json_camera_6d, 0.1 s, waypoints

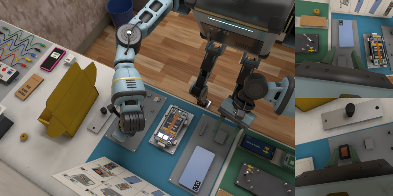R -113 131 1047, -30 24 92, 50 -78 37, 32. L 265 129 902, -35 80 48, -72 -56 40, 50. Base. Camera 1836, -11 -48 -87
{"right": {"position": [-0.113, 0.131, 1.047], "rotation": [-0.810, -0.575, -0.113, 0.503, -0.780, 0.372], "gripper": 0.032}, "left": {"position": [0.265, 0.129, 0.902], "rotation": [-0.593, 0.209, -0.778, -0.724, -0.562, 0.400], "gripper": 0.050}, "base": [0.000, 0.000, 0.000]}

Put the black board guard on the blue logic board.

{"right": {"position": [-0.114, 0.127, 1.039], "rotation": [-0.815, -0.568, -0.113, 0.497, -0.786, 0.369], "gripper": 0.031}, "left": {"position": [0.265, 0.129, 0.903], "rotation": [-0.589, 0.213, -0.780, -0.729, -0.556, 0.399], "gripper": 0.050}, "base": [0.000, 0.000, 0.000]}
